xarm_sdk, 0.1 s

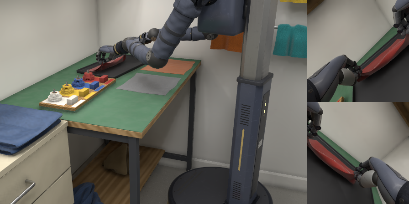R 718 -146 61, 46 5 -89, 86 21 46, 0, tips 17 49 121, 23 59 126, 3 52 123, -12 52 122, -28 54 109. L 695 65 61, 47 5 -88, -88 3 -47, 0, tips 16 -49 121, 23 -57 126, 3 -54 124, -12 -50 122, -27 -52 109. Base. Camera -578 1457 596, 52 -76 -38, -83 -56 0
right.set_servo_cartesian([717.8, -145.8, 60.7, 152.4, 3.0, 102.2])
right.set_gripper_position(0)
right.move_thumb(17.0, 49.4, 120.7)
right.move_index(23.0, 59.2, 125.8)
right.move_middle(3.4, 52.3, 123.0)
right.move_ring(-12.3, 51.9, 121.7)
right.move_little(-27.7, 53.7, 109.4)
left.set_servo_cartesian([695.5, 64.9, 60.9, -152.0, 3.5, -89.9])
left.set_gripper_position(0)
left.move_thumb(15.9, -49.0, 120.8)
left.move_index(23.0, -57.1, 126.0)
left.move_middle(3.2, -53.6, 124.0)
left.move_ring(-12.4, -49.8, 121.7)
left.move_little(-27.4, -52.5, 108.7)
base.move(0.0, 0.0, 0.0)

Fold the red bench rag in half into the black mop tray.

right.set_servo_cartesian([707.2, -147.3, 52.1, 152.4, 2.9, 102.2])
right.move_thumb(21.2, 79.3, 101.0)
right.move_index(19.7, 35.0, 114.8)
right.move_middle(4.3, 46.2, 119.6)
left.set_servo_cartesian([683.4, 63.0, 50.9, -152.0, 3.5, -89.9])
left.move_thumb(20.8, -79.5, 100.8)
left.move_index(19.3, -32.2, 114.0)
left.move_middle(4.5, -44.5, 119.2)
left.move_little(-27.3, -52.5, 108.7)
